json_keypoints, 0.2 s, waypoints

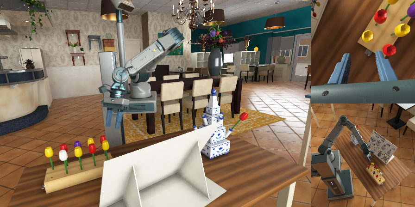R -22 -495 216, -17 -31 -94, -89 45 1, 42. Base. Camera 184 -1215 487, -2 97 -24, 100 1 -4
{"arm": {"points": [-1.8, -458.0, 327.8, 5.7, -509.2, 215.3, -49.1, -481.3, 215.8]}, "base": [0.0, 0.0, 0.000]}

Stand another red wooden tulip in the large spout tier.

{"arm": {"points": [-42.4, -453.6, 309.5, -39.0, -505.3, 197.0, -91.4, -473.2, 197.5]}}
